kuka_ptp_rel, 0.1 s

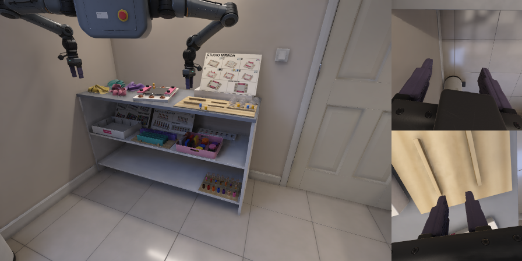R joints 73 83 -116 133 -57 -29 70, 226 -357 936, 0 0 -100, -88 48 0, 29. L joints 87 89 -111 121 -69 -12 87, 301 450 991, 0 0 -100, -53 -85 0, 76. Torso joints 713. Base. Camera -1108 -375 1239, 90 -2 -44, -2 -100 1

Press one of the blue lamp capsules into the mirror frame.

R: PTP_REL {A1 -1.80, A2 4.55, A3 -0.83, A4 1.24, A5 2.68, A6 -0.94, A7 -1.62}
